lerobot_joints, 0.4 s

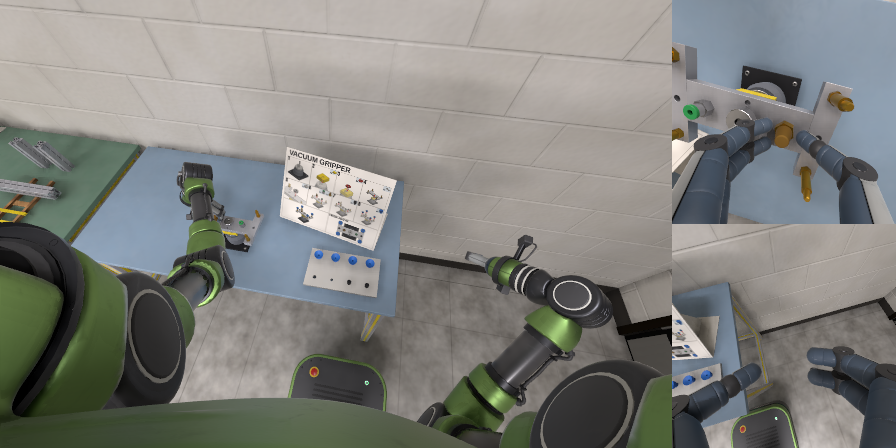R joints 35 -12 137 52 -102 75, 443 -329 332, 59 -13 -80, -20 -98 1, 44, tips 0 -31 129, 12 30 131, -12 30 131. L joints 31 28 61 -30 -76 -110, 551 550 134, 2 -13 -99, -12 98 -13, 26, tips 0 22 146, 12 -21 147, -12 -21 147. Torso joints 828. Base. Camera 101 13 969, 51 9 -85, 18 -98 0
{"right_j1.pos": 35.0, "right_j2.pos": -12.1, "right_j3.pos": 137.0, "right_j4.pos": 51.9, "right_j5.pos": -101.9, "right_j6.pos": 75.0, "right_grip.pos": 35, "right_thumb_x.pos": 0.0, "right_thumb_y.pos": -30.9, "right_thumb_z.pos": 129.3, "right_index_x.pos": 11.5, "right_index_y.pos": 29.9, "right_index_z.pos": 130.8, "right_middle_x.pos": -11.5, "right_middle_y.pos": 30.1, "right_middle_z.pos": 131.0, "left_j1.pos": 31.3, "left_j2.pos": 28.5, "left_j3.pos": 60.7, "left_j4.pos": -30.2, "left_j5.pos": -76.1, "left_j6.pos": -110.4, "left_grip.pos": 20, "left_thumb_x.pos": 0.0, "left_thumb_y.pos": 21.9, "left_thumb_z.pos": 145.6, "left_index_x.pos": 11.5, "left_index_y.pos": -20.8, "left_index_z.pos": 147.0, "left_middle_x.pos": -11.5, "left_middle_y.pos": -20.8, "left_middle_z.pos": 147.0, "t1.pos": 828.2, "forward.pos": 0.0, "left.pos": 0.0, "turn_left.pos": 0.0}

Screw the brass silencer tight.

{"right_j1.pos": 35.0, "right_j2.pos": -12.1, "right_j3.pos": 137.0, "right_j4.pos": 51.9, "right_j5.pos": -101.9, "right_j6.pos": 75.0, "right_grip.pos": 35, "right_thumb_x.pos": 0.0, "right_thumb_y.pos": -30.7, "right_thumb_z.pos": 129.2, "right_index_x.pos": 11.5, "right_index_y.pos": 30.0, "right_index_z.pos": 130.8, "right_middle_x.pos": -11.5, "right_middle_y.pos": 30.2, "right_middle_z.pos": 131.0, "left_j1.pos": 31.5, "left_j2.pos": 38.2, "left_j3.pos": 44.1, "left_j4.pos": -26.7, "left_j5.pos": -102.5, "left_j6.pos": -53.8, "left_grip.pos": 20, "left_thumb_x.pos": 0.0, "left_thumb_y.pos": 22.1, "left_thumb_z.pos": 145.6, "left_index_x.pos": 11.5, "left_index_y.pos": -21.8, "left_index_z.pos": 147.0, "left_middle_x.pos": -11.5, "left_middle_y.pos": -21.5, "left_middle_z.pos": 147.0, "t1.pos": 828.2, "forward.pos": -0.1, "left.pos": 0.0, "turn_left.pos": 0.0}
